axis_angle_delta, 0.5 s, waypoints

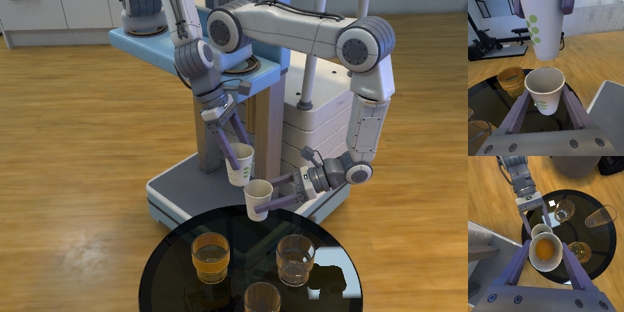R 435 350 730, -14 41 -90, 94 33 0, 60. L 411 383 601, 66 -65 -38, -70 -71 0, 59. Camera 1001 881 1318, -57 -56 -60, -69 72 -2

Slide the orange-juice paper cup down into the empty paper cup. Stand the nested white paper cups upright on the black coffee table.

right position: -2.5 3.7 0.1; rotation: -0.06 -0.02 1.00 3.5; gripper: 5.9
left position: 0.0 0.0 0.0; rotation: 0.54 -0.23 0.81 0.1; gripper: 5.9
